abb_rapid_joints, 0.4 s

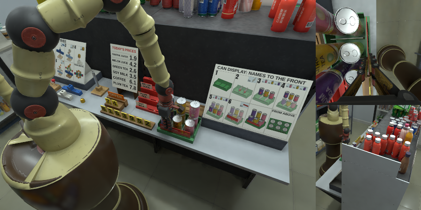R joints 19 26 38 101 -3 12 -125, 482 -160 939, 4 -3 -100, -94 -33 -3, 1. Torso joints 413. Base. Camera 33 -592 1702, 48 54 -69, 70 -71 -6
MoveAbsJ [19.2,25.6,38.2,101.4,-3.4,12.0,-125.1], vmax, fine, tool0;
g_MoveTo 0.9;
Set_torso [413.0];
Set_base [0.0,0.0,0.0];

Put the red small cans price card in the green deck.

MoveAbsJ [19.2,26.2,38.3,101.4,-0.6,11.5,-127.8], vmax, fine, tool0;
g_MoveTo 0.0;
